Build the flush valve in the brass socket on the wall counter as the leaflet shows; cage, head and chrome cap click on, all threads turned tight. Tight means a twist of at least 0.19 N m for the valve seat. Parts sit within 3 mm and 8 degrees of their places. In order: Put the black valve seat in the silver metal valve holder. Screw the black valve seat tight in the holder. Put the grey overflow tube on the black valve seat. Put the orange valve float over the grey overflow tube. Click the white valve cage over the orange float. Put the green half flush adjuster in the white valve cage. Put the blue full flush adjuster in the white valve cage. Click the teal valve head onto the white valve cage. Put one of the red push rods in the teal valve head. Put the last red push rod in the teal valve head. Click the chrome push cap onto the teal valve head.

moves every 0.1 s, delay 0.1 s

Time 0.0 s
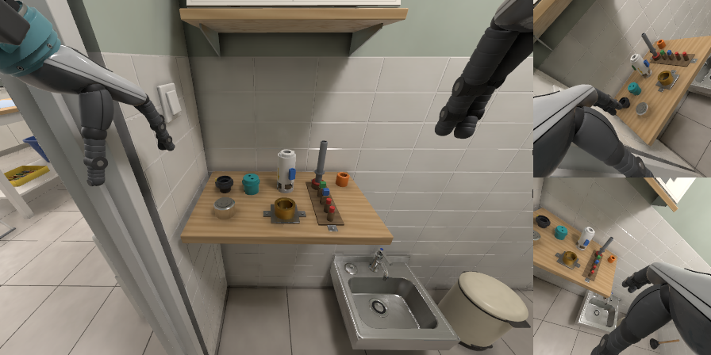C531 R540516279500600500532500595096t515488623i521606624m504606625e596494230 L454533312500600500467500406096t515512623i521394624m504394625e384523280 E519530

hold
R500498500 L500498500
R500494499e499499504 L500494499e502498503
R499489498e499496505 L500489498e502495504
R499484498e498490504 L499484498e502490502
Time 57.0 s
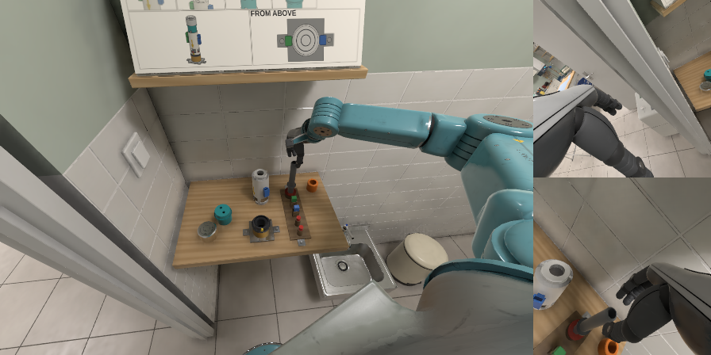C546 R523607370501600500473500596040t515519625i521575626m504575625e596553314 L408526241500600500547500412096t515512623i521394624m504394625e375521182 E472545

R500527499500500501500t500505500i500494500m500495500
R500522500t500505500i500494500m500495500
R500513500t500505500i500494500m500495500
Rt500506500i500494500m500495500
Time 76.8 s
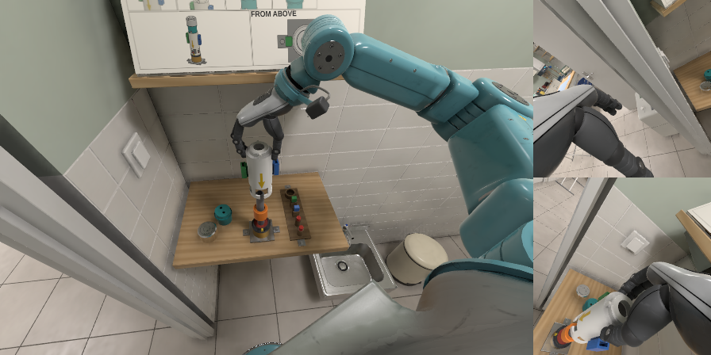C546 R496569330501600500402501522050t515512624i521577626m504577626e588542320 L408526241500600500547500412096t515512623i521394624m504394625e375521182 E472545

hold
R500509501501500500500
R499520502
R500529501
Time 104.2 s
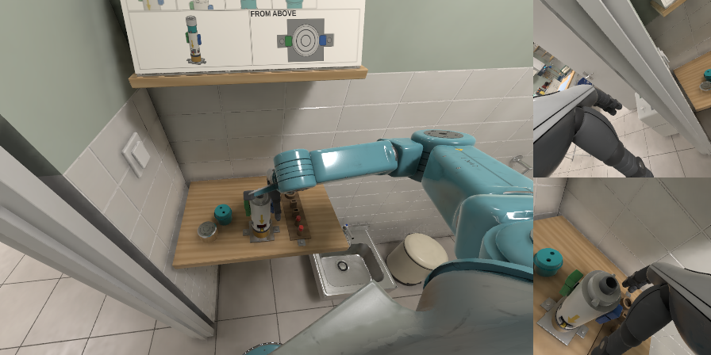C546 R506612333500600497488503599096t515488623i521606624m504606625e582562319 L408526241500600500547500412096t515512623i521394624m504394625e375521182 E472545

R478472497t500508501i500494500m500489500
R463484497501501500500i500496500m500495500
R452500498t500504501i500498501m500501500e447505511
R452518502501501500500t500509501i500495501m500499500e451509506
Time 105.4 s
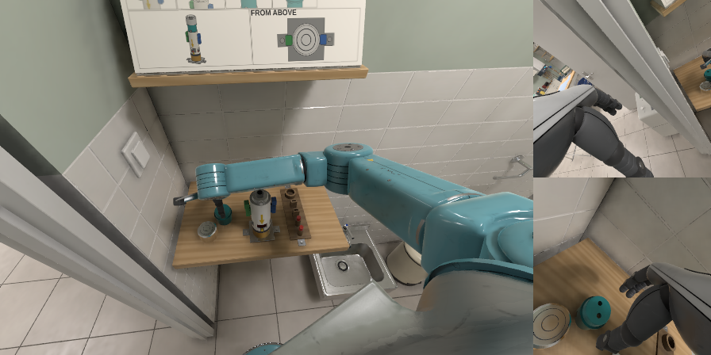C546 R466628342501600498490502600076t515502625i521593626m504593625e541572321 L408526241500600500547500412096t515512623i521394624m504394625e375521182 E472545

R498505502
hold
hold
R500508501t500504501i500499500m500497500
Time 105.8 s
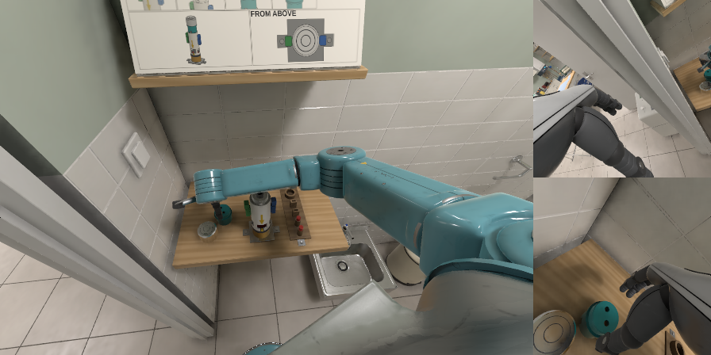C546 R463631343500600500489500599078t515500624i521593626m504593625e539573320 L408526241500600500547500412096t515512623i521394624m504394625e375521182 E472545

R500516501t500510501i500494500m500492500
R500520500t500513500i500490500m500488500
R500518500i500490500m500488500
R500511500t500508500i500490500m500488500
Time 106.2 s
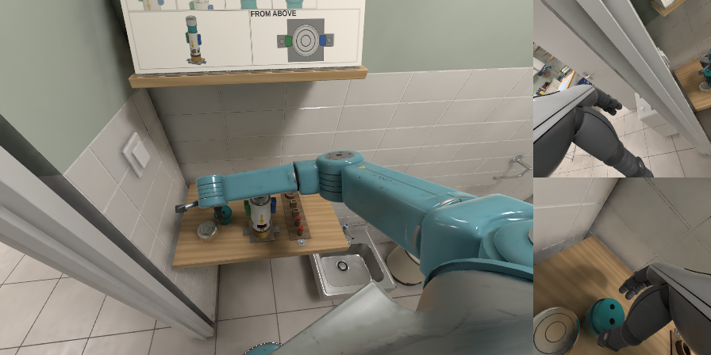C546 R463635344500600500489500599068t515506625i521590626m504588625e539576319 L408526241500600500547500412096t515512623i521394624m504394625e375521182 E472545

Rt500499500i500490500m500488500
Rt500496500i501489500m500495500
Ri501494500m500500499
Rt500507499i500496499m500498499
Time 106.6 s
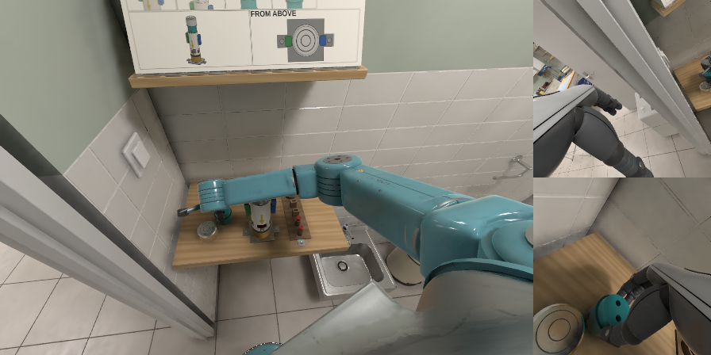C546 R463639344500600500489500599049t515511625i521575626m504574626e539577318 L408526241500600500547500412096t515512623i521394624m504394625e375521182 E472545

Rt502526496i499488497m500492498
Rt503540490i499477492m501486496
Rt504542488i499472491m501485495
Rt504543487i499470490m501482494
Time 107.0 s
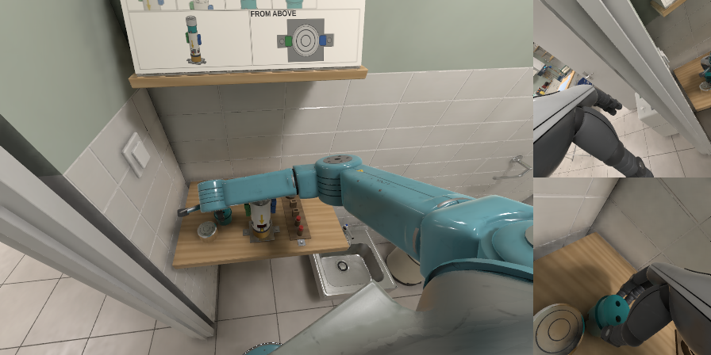C546 R463639344500600500489500599045t515513624i521574626m504574625e539577318 L408526241500600500547500412096t515512623i521394624m504394625e375521182 E472545

hold
hold
Ri499472490
R500498500t504542487i499474491m500483495
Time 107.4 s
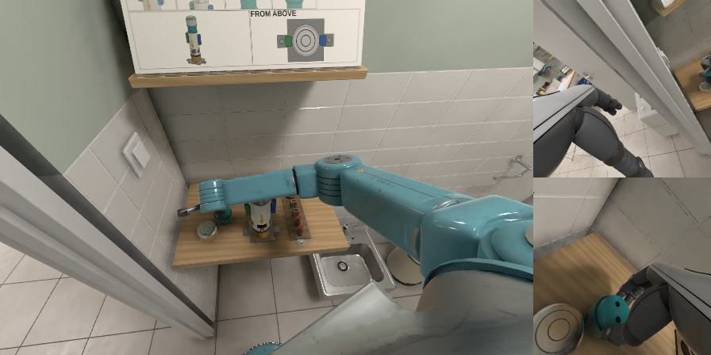C546 R463639344500600500489500599044t515513624i521572625m504573625e539577318 L408526241500600500547500412096t515512623i521394624m504394625e375521182 E472545

R502489501499498500500t504540488i499475492m500484495
R506478502499495500500t504538489i498476492m500488496
R511467502500489500500t504536491i499478494e522480514
R515458502500484500500t503534492m501489497
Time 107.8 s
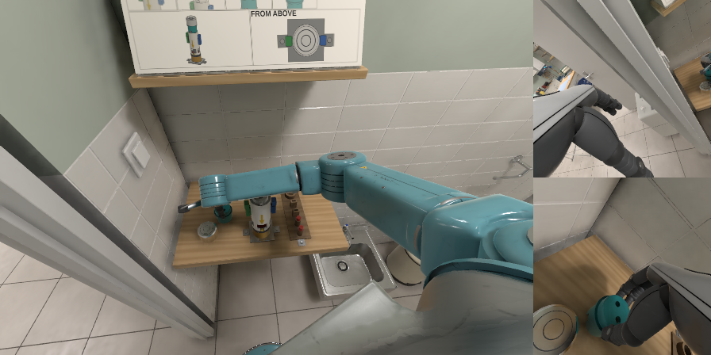C546 R465635344500600499486501599043t515513624i521572625m503571625e541575319 L408526241500600500547500412096t515512623i521394624m504394625e375521182 E472545

R516453500500482500500t503532492i499479494m501490497
R514450498500481500500t503531493i499480494
R513449496499481500500t502529494i498481495
R513450495499481499500m501490497e527470506
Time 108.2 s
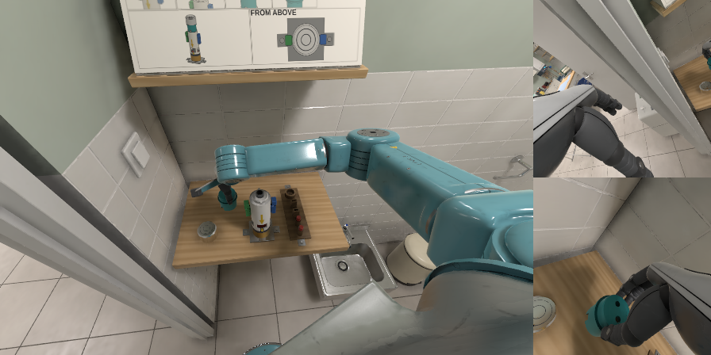C546 R470618344500600500465500594044t515513624i521572625m504571625e554564325 L408526241500600500547500412096t515512623i521394624m504394625e375521182 E472545

R514454494500481499500e526470504
R515457493500480500500t502530494i500480495
R516463492499480500500t502533493i500479494m500489497
R518468492499481500500t503535491i499477493m500488496
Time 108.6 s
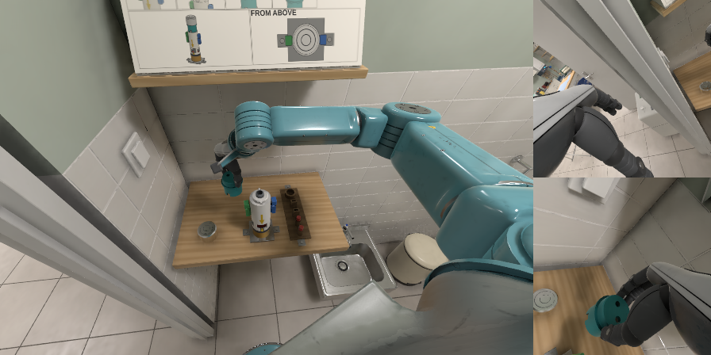C546 R477595341500600500437500577044t515513624i521572625m504571625e566552326 L408526241500600500547500412096t515512623i521394624m504394625e375521182 E472545

R520475490499481500500t503536491
R521483488499481500500
R524494487500481500500
R525503486500482500500
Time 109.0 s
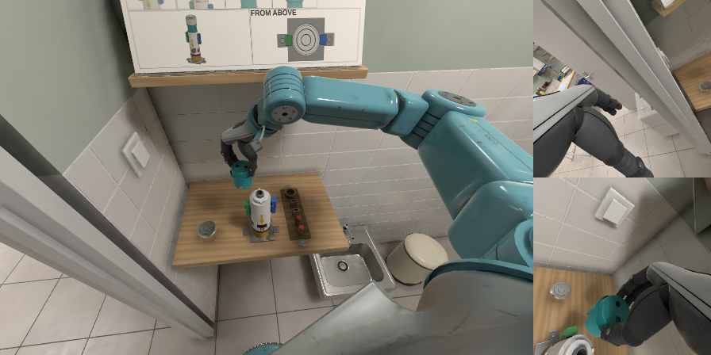C546 R485584337500600500417500556043t515513624i521572625m503571625e578547324 L408526241500600500547500412096t515512623i521394624m504394625e375521182 E472545

R521508487499486500500
R515509490499490500500
R508506495
hold
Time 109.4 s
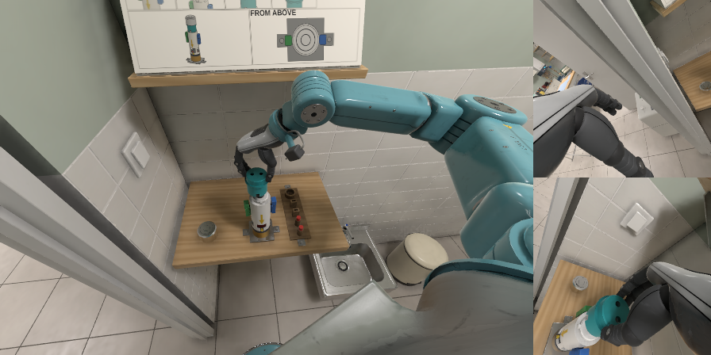C546 R494587331500600500407500537043t515513624i521572625m503571625e589548319 L408526241500600500547500412096t515512623i521394624m504394625e375521182 E472545

R500500500500500499500
hold
hold
R501505502501499500500
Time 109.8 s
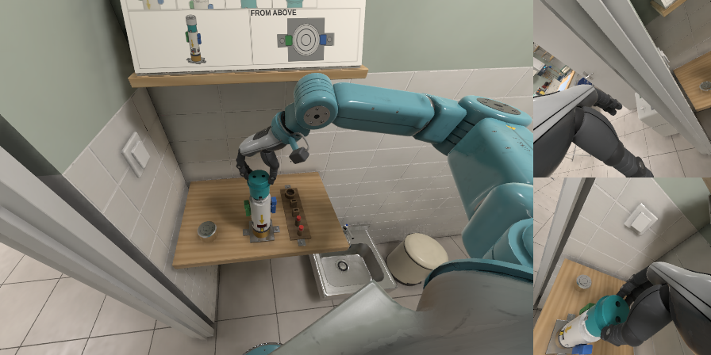C546 R495587331501600500407501536043t515513624i521572625m503571625e589548318 L408526241500600500547500412096t515512623i521394624m504394625e375521182 E472545

R501511502503498500500
R500515502
R500515500
R500515500
